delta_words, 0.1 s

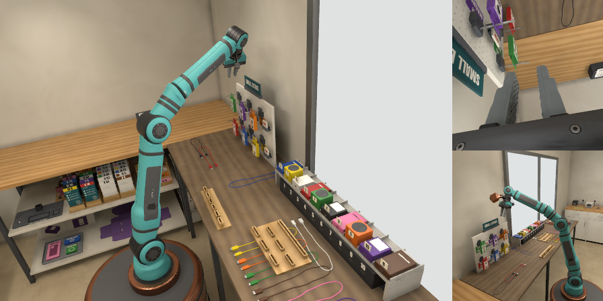R -20 470 1651, -17 87 47, -94 0 -35, 22. Camera 1759, -5 48 88, 99 11 0

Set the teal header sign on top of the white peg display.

done
